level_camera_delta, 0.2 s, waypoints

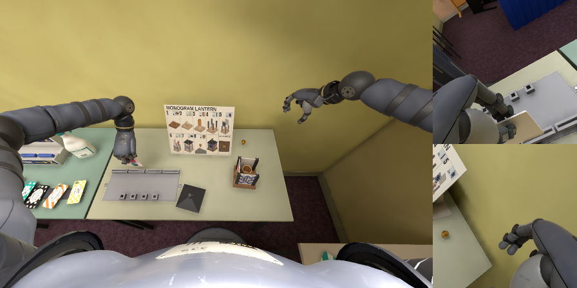R 299 466 444, 0 100 0, -47 0 88, 55, tips 15 12 124, 24 82 126, 7 82 125, -10 40 66, -21 39 59. L -373 604 329, -16 99 0, -3 -1 100, 0, tips 15 -39 124, 24 -50 125, 7 -52 125, -10 -40 59, -21 -40 54. Base. Camera 757, 0 84 55, 100 0 0

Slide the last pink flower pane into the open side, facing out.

R501500500499501500499t500500500i500500500m500500500r500500500l499500499 L548483497499486500500t501487495i498507497m499506497r500499498l500499498
